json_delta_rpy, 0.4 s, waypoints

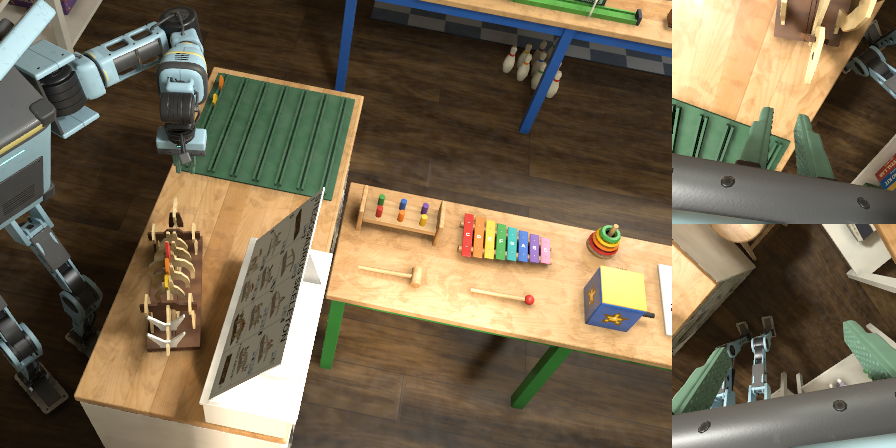R 433 -345 374, 0 0 -100, 0 -100 0, 110. L 316 373 233, 0 1 -100, -76 -65 0, 22. Base. Camera 1212 -321 1567, -31 50 -81, 77 64 9

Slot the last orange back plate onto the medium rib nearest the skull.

{"right": {"position": {"x": 0.0, "y": -0.1, "z": -0.1}, "rotation": {"roll": -0.1, "pitch": 0.0, "yaw": 0.0}}, "left": {"position": {"x": -85.8, "y": 116.1, "z": -33.4}, "rotation": {"roll": -0.2, "pitch": 0.2, "yaw": -3.1}}, "base": {"forward": -0.1, "left": 0.1, "turn_left": 0.0}}
